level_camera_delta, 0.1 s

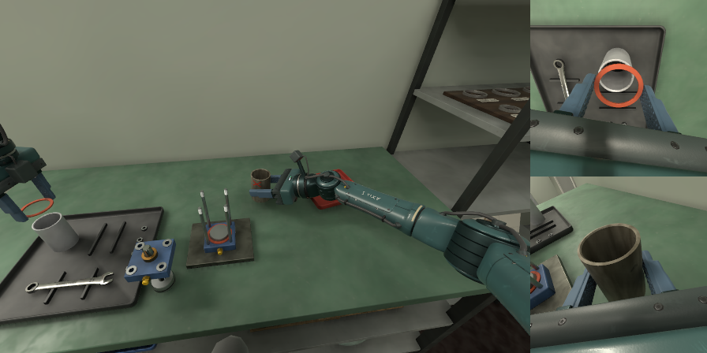R -19 434 520, -88 31 36, 38 2 92, 56. L -521 364 369, -1 100 -2, 9 2 100, 61. Base. Camera 501, 0 61 79, 100 0 0

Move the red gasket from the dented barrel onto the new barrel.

R499500500500500500490 L501501500500500500498 B500500500
